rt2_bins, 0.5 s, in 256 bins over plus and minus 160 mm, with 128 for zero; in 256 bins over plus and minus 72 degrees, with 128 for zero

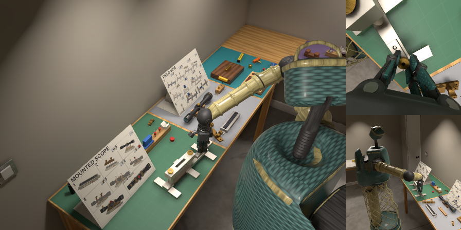R 614 -169 72, 0 0 -100, 82 -58 0, 23. Base. Camera -196 679 1347, 59 -46 -66, -61 -79 1

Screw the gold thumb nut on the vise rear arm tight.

0 128 128 128 128 128 85 255 128 128 128
